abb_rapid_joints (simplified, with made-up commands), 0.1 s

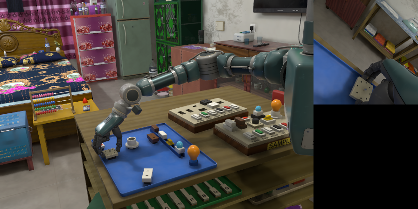R joints 85 34 -99 72 95 -41 -10, 677 -79 30, 0 0 -100, 71 71 0, 42, tips 15 18 124, 24 75 125, 6 75 125, -10 40 64, -21 39 57. Torso joints 596. Base. Camera 190 749 528, 32 -89 -33, -95 -32 -6
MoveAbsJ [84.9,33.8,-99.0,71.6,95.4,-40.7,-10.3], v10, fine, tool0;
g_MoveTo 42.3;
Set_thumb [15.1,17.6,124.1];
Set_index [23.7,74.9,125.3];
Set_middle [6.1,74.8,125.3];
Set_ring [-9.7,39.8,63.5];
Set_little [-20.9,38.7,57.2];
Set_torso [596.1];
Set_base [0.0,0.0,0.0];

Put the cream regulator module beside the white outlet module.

MoveAbsJ [88.1,36.0,-101.1,75.9,92.2,-40.6,-1.8], v200, fine, tool0;
g_MoveTo 27.3;
Set_thumb [16.1,35.6,121.1];
Set_index [22.7,64.9,124.3];
Set_middle [6.1,65.8,123.3];
Set_ring [-9.7,39.8,60.5];
Set_little [-19.9,39.7,54.2];
Set_torso [598.2];
Set_base [0.0,-0.1,0.0];
